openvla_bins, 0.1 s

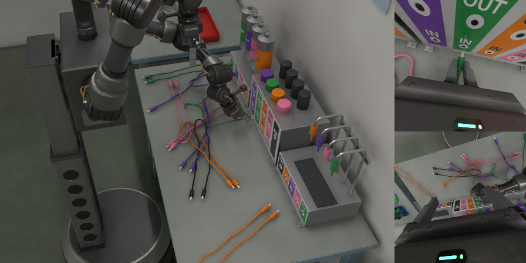R -29 -272 1572, 0 71 70, -22 -69 69, 110. L 211 -60 1994, 60 46 65, 23 69 -69, 15. Base. Camera 1420, -1 -71 -70

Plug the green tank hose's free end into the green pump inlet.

128 128 128 128 128 128 255 131 127 129 128 128 128 1 128 128 128
